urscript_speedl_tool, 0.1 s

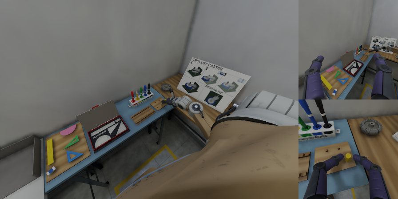R 135 583 557, -30 64 71, 92 0 39, 23, tips 0 -20 146, 0 20 147. L -437 272 -13, 26 7 96, 96 -8 -25, 126, tips 0 75 146, 0 -74 147. Base. Head -37 46. Camera 1499, 0 72 69, 100 0 0

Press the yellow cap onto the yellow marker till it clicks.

speedl(in_tool([-0.003, -0.003, 0.014, 0.00, 0.00, 0.00]), a=5) # right
rq_move(228) # right
set_thumb([0.000, 0.000, 0.000]) # right
set_index([0.000, 0.000, 0.000]) # right
speedl(in_tool([0.000, 0.000, 0.000, 0.00, 0.00, 0.00]), a=5) # left
rq_move(0) # left
set_thumb([0.000, 0.000, 0.000]) # left
set_index([0.000, 0.000, 0.000]) # left
set_base([0.000, 0.000, 0.00])
set_head([0.00, 0.00])
